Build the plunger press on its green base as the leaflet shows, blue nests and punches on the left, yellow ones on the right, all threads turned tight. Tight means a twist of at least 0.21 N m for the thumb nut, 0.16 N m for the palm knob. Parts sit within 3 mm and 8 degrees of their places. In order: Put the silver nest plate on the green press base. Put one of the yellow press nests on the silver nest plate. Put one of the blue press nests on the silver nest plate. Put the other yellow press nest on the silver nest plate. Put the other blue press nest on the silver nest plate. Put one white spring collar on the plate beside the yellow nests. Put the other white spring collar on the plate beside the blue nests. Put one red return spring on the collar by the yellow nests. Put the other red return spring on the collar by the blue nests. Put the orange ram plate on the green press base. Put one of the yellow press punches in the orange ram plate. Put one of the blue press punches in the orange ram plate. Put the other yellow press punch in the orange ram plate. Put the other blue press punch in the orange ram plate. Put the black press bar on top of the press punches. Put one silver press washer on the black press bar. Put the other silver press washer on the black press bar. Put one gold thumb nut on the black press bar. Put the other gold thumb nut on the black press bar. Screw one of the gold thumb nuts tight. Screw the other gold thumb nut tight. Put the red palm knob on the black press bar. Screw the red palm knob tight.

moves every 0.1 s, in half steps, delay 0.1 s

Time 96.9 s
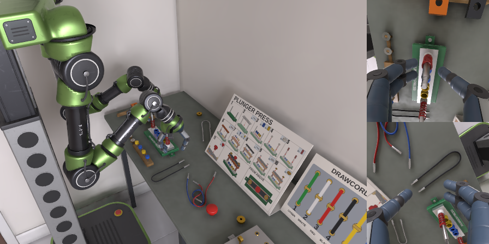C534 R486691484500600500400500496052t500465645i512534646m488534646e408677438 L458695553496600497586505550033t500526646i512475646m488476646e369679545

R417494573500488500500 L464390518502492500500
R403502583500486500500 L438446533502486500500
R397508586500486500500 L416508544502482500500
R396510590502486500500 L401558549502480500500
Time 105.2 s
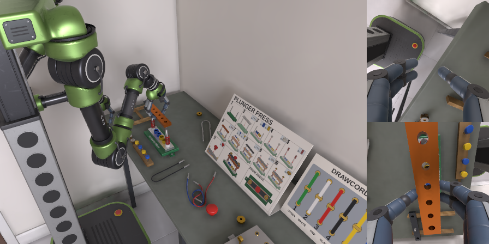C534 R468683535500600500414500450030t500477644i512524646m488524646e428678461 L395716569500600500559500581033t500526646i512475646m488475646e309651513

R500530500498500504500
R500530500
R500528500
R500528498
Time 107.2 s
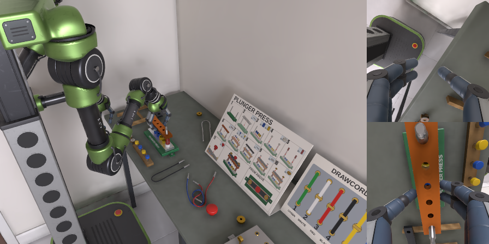C534 R468699536498600499414498450037t500474644i512527646m488527646e425679454 L395716568500600500559500581033t500526646i512475646m488475646e309651513

Rt500495501
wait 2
Rt500499500
hold
R500496498
R500480498
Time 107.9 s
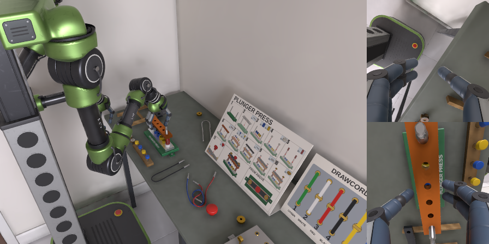C534 R468699536498600499414498450047t500468645i512531646m488531647e425679454 L395716569500600500559500581033t500526646i512475646m488475646e309651513

R498460498
R492436487500502500500
R483428472500504498500
R467450444500506498500
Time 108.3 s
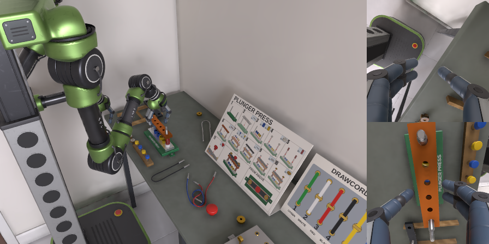C534 R467694535498600499414498450047t500467645i512531646m488531647e426679456 L395716569500600500559500581033t500526646i512475646m488475646e309651513

R453484420500508498500
R445518403500508500500
R444536400500510500500
R447552407500510500500
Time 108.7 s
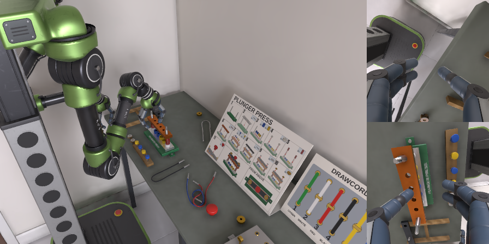C534 R461689524500600500412500453047t500467645i512531646m488531647e423679447 L395717569500600500559500581033t500526646i512475646m488475646e309651513

R453564420500510500500
R467568440
R479564461500504500500
R490544481
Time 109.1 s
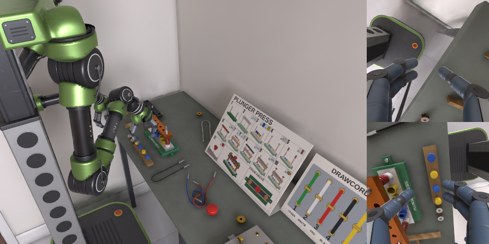C534 R453699510500600500409500458047t500467645i512531646m488531647e418676425 L394716568500600500559500581033t500526646i512475646m488475646e309651513

hold
hold
hold
hold
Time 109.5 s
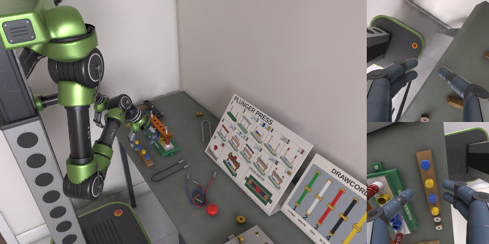C534 R451704507500600500409500459047t500467645i512531646m488531647e417674420 L395716568500600500559500581033t500526646i512475646m488475646e309651513

hold
hold
R500500502
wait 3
R500516500t500504500i500496500m500496500
R500530500t500512500i500489500m500489500
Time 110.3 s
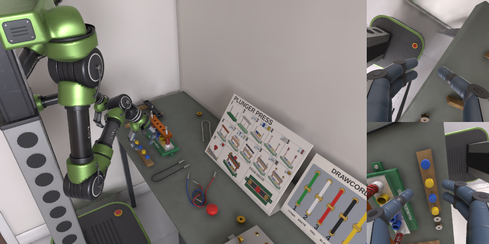C534 R451704507500600500409500459047t500467645i512531646m488531647e417674420 L395716568500600500559500581033t500526646i512475646m488475646e309651513

R498538498t500507499i500495499m500495499
R498534498t500501500i500498500m500498500
R500530498t500503500i500496500m500495500
R500524500i500496501m500496501
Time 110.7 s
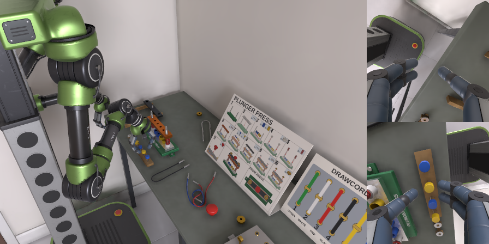C534 R451710507500600500409500459034t500474645i512525646m488525646e417674419 L395716568500600500559500581033t500526646i512475646m488475646e309651513

R500516500m500496500
R500508500t500507498i500494498m500494498
Rt500517493i500486495m500486495
Rt500503499i500496499m500497499
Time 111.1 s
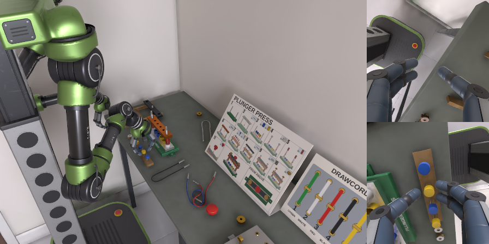C534 R451713507500600500409500459024t500479645i512520646m488520646e416673418 L395716568500600500559500581033t500526646i512475646m488475646e309651513

Rt500495503i500504502m500504502
Rt500490504i500507503m500507503
Rt500494503
Rt500498500i500502500m500502500
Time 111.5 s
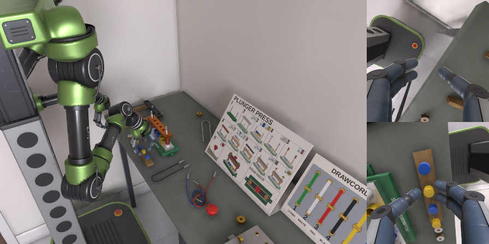C534 R451713507500600500409500459023t500479645i512520647m488519647e416673418 L394716568500600500559500581033t500526646i512475646m488475646e309651513

Rt500505500i500494500m500495500
Rt500506500i500494500
Rt500505500m500495500
hold
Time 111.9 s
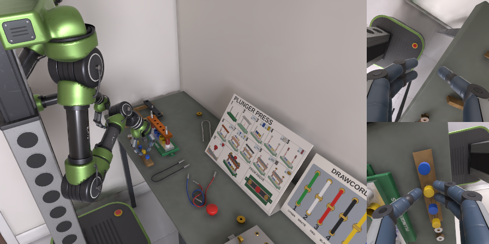C534 R451713507500600500409500459016t500483646i512516647m488516647e416673418 L395716568500600500559500581033t500526646i512475646m488475646e309651513

Rt500508497i500494498m500494498
Rt500503500i500497500m500497500
Rt500506497i500495498m500495498
Rt500511495i500491496m500490496
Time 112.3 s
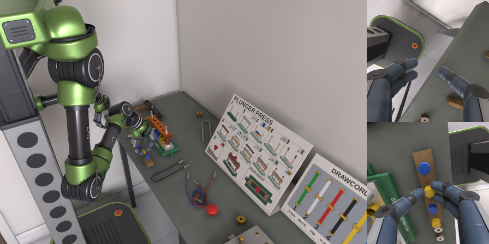C534 R451713507500600500409500459010t500486645i512513647m488514647e416673418 L394716568500600500559500581033t500526646i512475646m488475646e309651513

Rt500515493i500488495m500488495
Rt500513495i500490496m500489496
Rt500513494i500490496m500488495
hold
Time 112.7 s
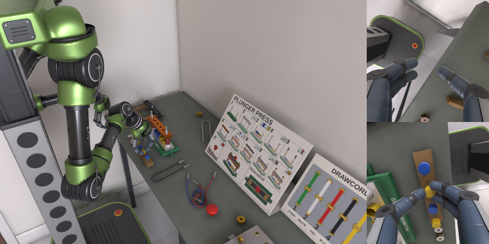C534 R451713507500600500409500459007t500488644i512512646m488513646e416673418 L394716568500600500559500581033t500526646i512475646m488475646e309651513

R500490500
R500472500
R500448502
R502426502
R513412512
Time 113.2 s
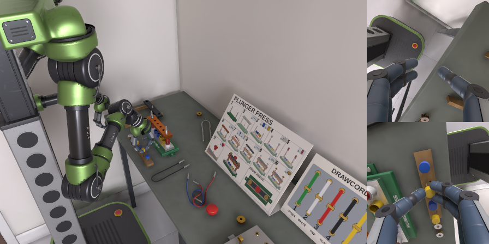C534 R451710507500600500409500459007t500488644i512512646m488513646e417674419 L395716568500600500559500581033t500526646i512475646m488475646e309651513

R533406526498496500500
R553412545498492500500
R569420559498490500500
R577432566500490500500
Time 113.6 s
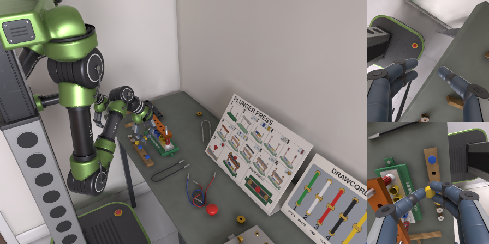C534 R456694511500600500410500457007t500489644i512512646m488513646e418677430 L394716568500600500559500581033t500526646i512475646m488475646e309651513

R579440566500490498500
R573448559500490498500
R561458548500492498500
R540470533
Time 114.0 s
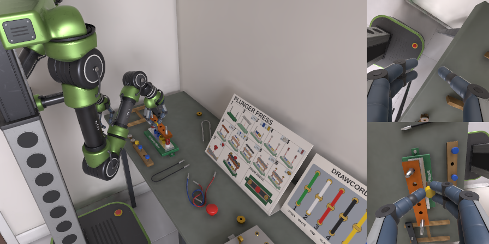C534 R468683522500600500412500452007t500489644i512512646m488513646e424679451 L395716569500600500559500581033t500526646i512475646m488475646e309651513

R522484517
hold
hold
Rt500512495
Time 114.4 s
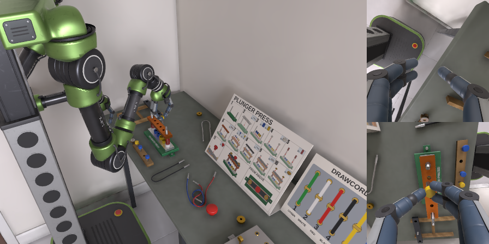C534 R474680526500600500413500450007t500489644i512512646m488513646e428679458 L395716569500600500559500581033t500526646i512475646m488475646e309651513

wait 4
R498500498
hold
hold
hold
R500518500497500506500t500511495
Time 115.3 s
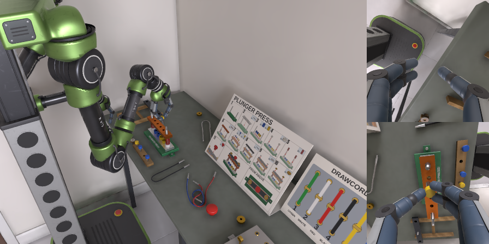C534 R474680526501600500413500450007t500488644i512512646m488513646e428679458 L395716568500600500559500581033t500526646i512475646m488475646e309651513

R502536500497500510500
R502546500497500512500
R502542498497500510500
R500532498
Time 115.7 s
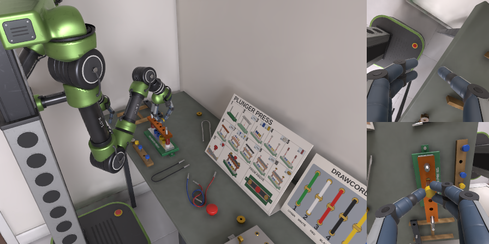C534 R474684526496600498413496450007t500488644i512512646m488513646e428679457 L395716569500600500559500581033t500526646i512475646m488475646e309651513

R500526498
R500528500
R500534500
R500534500
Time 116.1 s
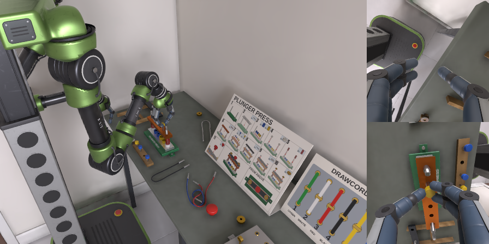C534 R474689526494600497414493450007t500488644i512512646m488513646e427679455 L395716569500600500559500581033t500526646i512475646m488475646e309651513

R500528500
R500516500502498500500
R498508498
hold
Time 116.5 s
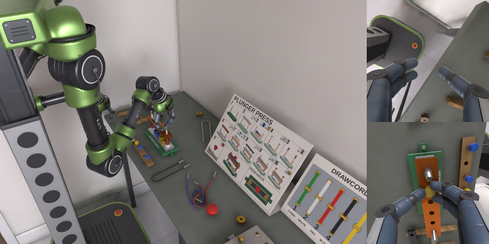C534 R474695526494600497414493450007t500488644i512512646m488513646e425679453 L395716568500600500559500581033t500526646i512475646m488475646e309651513

hold
hold
R500500500t500508497i500492497m500490496
Rt500503499i500497499m500497499
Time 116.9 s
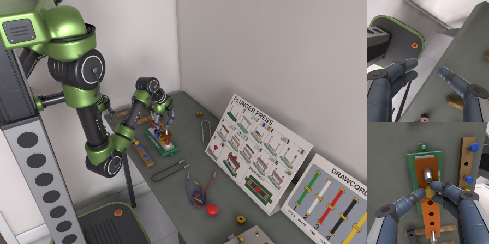C534 R474695526494600498414493449007t500488644i512512646m488513646e425679452 L395716568500600500559500581033t500526646i512475646m488475646e309651513

Rt500499500i500501500m500501500
Rt500498500i500502500m500502500
Rt500497500i500503500m500503500
Rt500496500i500504500m500504500
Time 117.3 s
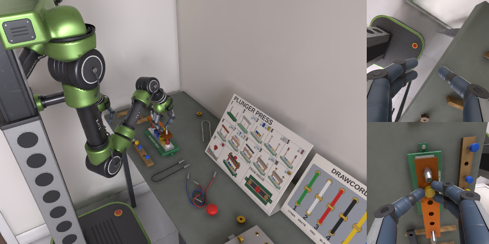C534 R474695526494600498414494449011t500487644i512513646m488515646e425679452 L395716568500600500559500581033t500526646i512475646m488475646e309651513

Rt500491501i500509500m500508500
Rt500489501m500506500
Rt500493501
Ri500502501
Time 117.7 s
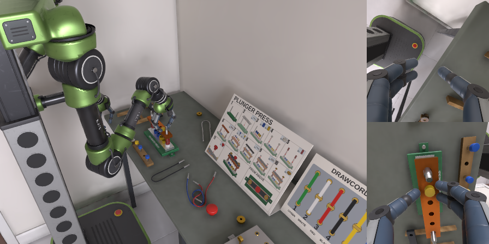C534 R474695526494600498414493449027t500477645i512521646m488522646e425679452 L395716568500600500559500581033t500526646i512475646m488475646e309651513

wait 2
R500496498
R500480498
R498458498
R487438490500502500500
